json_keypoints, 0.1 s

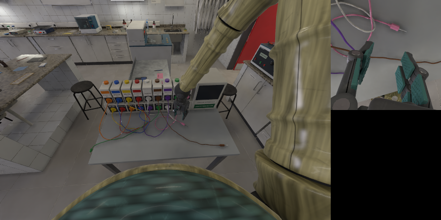R 619 -144 185, 11 -7 -99, -61 -79 -1, 52. Camera 129 -5 777, 67 -5 -74, -7 -100 0
{"arm": {"points": [605.5, -135.4, 304.1, 641.1, -115.7, 185.6, 597.2, -173.0, 184.9]}}

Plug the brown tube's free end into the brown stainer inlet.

{"arm": {"points": [582.2, -178.5, 291.4, 618.5, -163.9, 172.4, 566.2, -213.7, 172.2]}}
